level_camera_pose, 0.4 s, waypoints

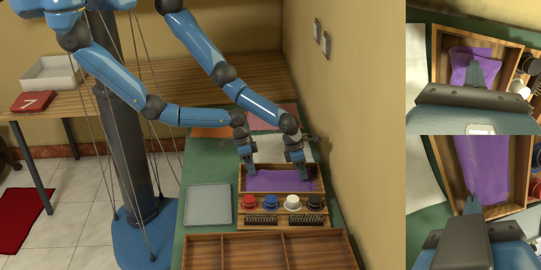R 106 981 1227, 21 94 -27, -9 -26 -96, 2. L 296 979 1175, 24 95 -17, -10 -15 -98, 0. Base. Camera 1798, -5 54 84, 100 9 0
R527745557521594473491474404002 L574745544524595483490485402000 B500500500

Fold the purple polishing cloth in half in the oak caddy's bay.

L574748544524595481490483402000
